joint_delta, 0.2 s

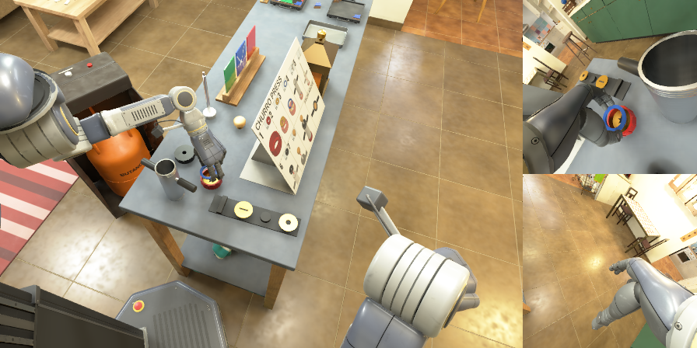R joints 29 74 -48 89 42 -101 34, 582 -167 385, 0 0 -100, 100 0 0, 96, tips 15 -12 123, 24 105 124, 6 106 125, -10 40 66, -21 39 60. L joints -79 -40 90 87 78 -83 -85, 347 343 60, 0 0 -100, -36 93 0, 49, tips 15 -12 124, 24 -76 125, 6 -75 125, -10 -41 56, -22 -41 51. Torso joints 713. Base. Camera 309 -202 874, 19 50 -84, 95 -31 3

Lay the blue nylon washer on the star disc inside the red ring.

Rt500500500i500500500m499500500r500500500l500500500 L501500499500499501499485t501488499i499506499m500505499r499498499l500500500 B500500500
